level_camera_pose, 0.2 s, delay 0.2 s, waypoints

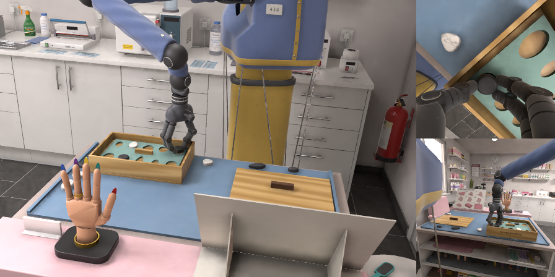R -79 712 1478, 0 100 0, -82 0 -57, 28, tips 0 -26 176, 15 27 178, -15 23 177. Base. Camera 1629, 2 42 91, 100 -5 0
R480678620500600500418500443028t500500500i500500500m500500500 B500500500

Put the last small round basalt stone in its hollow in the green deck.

R480678619500600500417500444038t500494500i500505500m500505500
